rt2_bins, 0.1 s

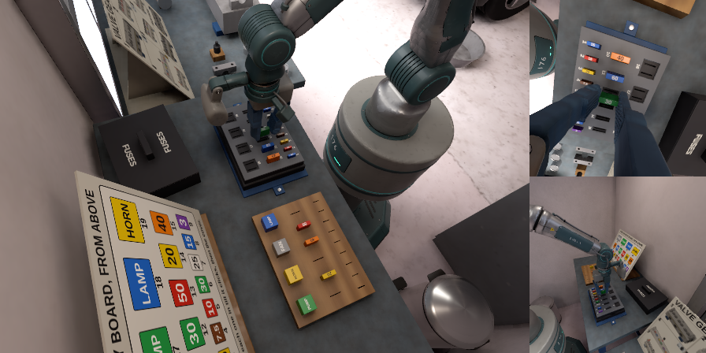R 464 63 945, 0 0 -100, 99 14 0, 28. Camera 602 475 1524, -19 -45 -88, -96 26 7

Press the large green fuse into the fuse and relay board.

0 128 128 127 128 128 128 207
